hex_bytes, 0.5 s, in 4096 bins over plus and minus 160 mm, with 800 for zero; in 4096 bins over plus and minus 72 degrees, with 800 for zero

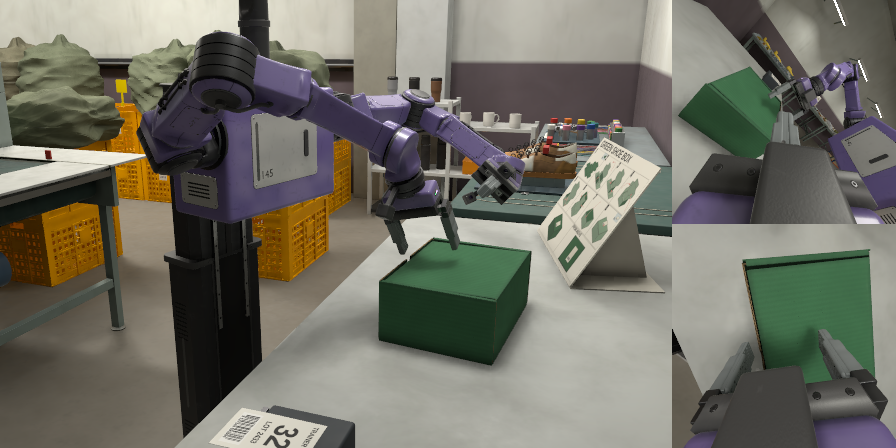R 172 367 1132, 35 91 21, 87 -23 -44, 94. L 314 302 1296, -45 0 -89, -69 -64 34, 0. Base. Camera 508, 0 28 96, 100 1 0

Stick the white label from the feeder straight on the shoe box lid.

817824759800800800008800800800800800800FEA800800800
